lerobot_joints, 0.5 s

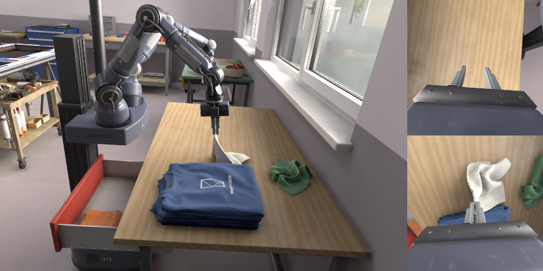R joints -23 36 -44 93 8 47 -102, 517 -295 969, 12 -1 -99, 99 -10 12, 3. L joints 24 32 -3 72 8 79 -120, 493 370 1015, -1 -46 -89, -100 2 0, 44. Torso joints 541. Base. Camera 425 -1348 1421, 4 91 -41, 100 -1 7
{"right_j1.pos": -22.8, "right_j2.pos": 36.5, "right_j3.pos": -43.5, "right_j4.pos": 92.8, "right_j5.pos": 8.0, "right_j6.pos": 47.4, "right_j7.pos": -102.4, "right_grip.pos": 3, "left_j1.pos": 24.2, "left_j2.pos": 32.2, "left_j3.pos": -3.2, "left_j4.pos": 72.5, "left_j5.pos": 8.2, "left_j6.pos": 79.3, "left_j7.pos": -120.0, "left_grip.pos": 40, "t1.pos": 541.0, "forward.pos": 0.0, "left.pos": 0.0, "turn_left.pos": 0.0}

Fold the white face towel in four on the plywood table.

{"right_j1.pos": -33.0, "right_j2.pos": 32.9, "right_j3.pos": -47.0, "right_j4.pos": 88.3, "right_j5.pos": 5.0, "right_j6.pos": 58.8, "right_j7.pos": -96.5, "right_grip.pos": 1, "left_j1.pos": 25.4, "left_j2.pos": 32.6, "left_j3.pos": -1.6, "left_j4.pos": 74.4, "left_j5.pos": 11.6, "left_j6.pos": 79.5, "left_j7.pos": -120.8, "left_grip.pos": 40, "t1.pos": 541.1, "forward.pos": 0.1, "left.pos": 0.0, "turn_left.pos": 0.0}
